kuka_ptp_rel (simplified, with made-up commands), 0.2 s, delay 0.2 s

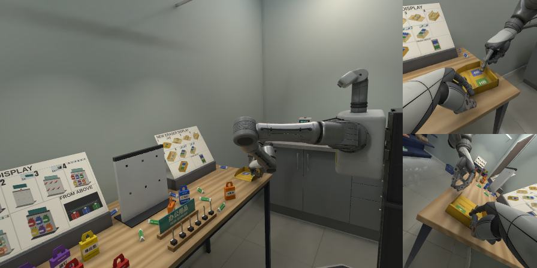R joints 58 52 -59 98 102 -53 -39, 645 -128 27, 1 12 -99, 11 99 12, 0, tips 27 86 102, 31 119 131, 5 43 71, -10 41 64. L joints 88 54 -119 129 6 -46 142, 535 37 44, -5 -42 -91, -99 11 0, 3, tips 18 -45 135, 25 -74 136, 7 -55 136, -11 -43 72. Torso joints 705. Base. Camera 5 1235 553, 62 -76 -17, -78 -62 -7

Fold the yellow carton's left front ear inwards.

R: PTP_REL {A1 -0.72, A2 -0.52, A3 -0.01, A4 -0.53, A5 -0.47, A6 0.24, A7 -0.54}
L: PTP_REL {A1 -0.49, A2 0.45, A3 0.36, A4 -2.49, A5 0.18, A6 2.66, A7 -0.83}
L: GRIP(0.1)
L: SET_index({index_x 0.0, index_y 3.8, index_z 0.1})
